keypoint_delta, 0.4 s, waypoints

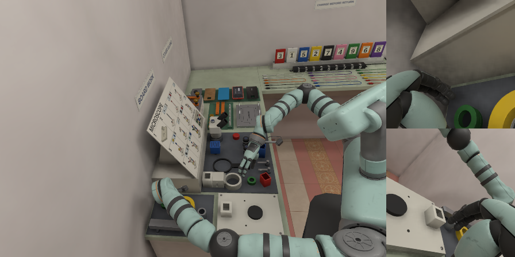R 131 763 663, -20 95 -22, -63 -30 -72, 67, tips 12 0 105, 18 79 106, 3 79 105. L -225 839 605, 0 100 0, 55 0 -84, 51, tips 13 -8 105, 18 -71 106, 4 -71 105. Base. Camera 1681, -8 62 78, 99 12 0

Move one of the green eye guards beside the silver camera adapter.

R500500500497499497503501504t500499500i500500500m500500500 L500520502493500508504499492t500495500i500506500m500506500 B500500500
